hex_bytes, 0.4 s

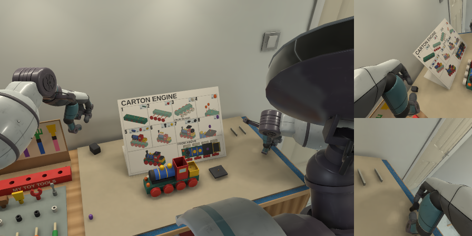R 427 807 956, 4 100 4, 66 -6 75, 18, tips 24 31 133, 25 85 135, 9 55 92. L -316 572 785, 6 100 -2, -24 0 -97, 15, tips 24 -34 133, 26 -83 135, 9 -54 92. Base. Camera 822, 1 56 83, 100 -2 0

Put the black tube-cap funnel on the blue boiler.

800800800800800800E937FF84B8068107C1800800800800800800800800800800E06800800800800800800800800800800800800
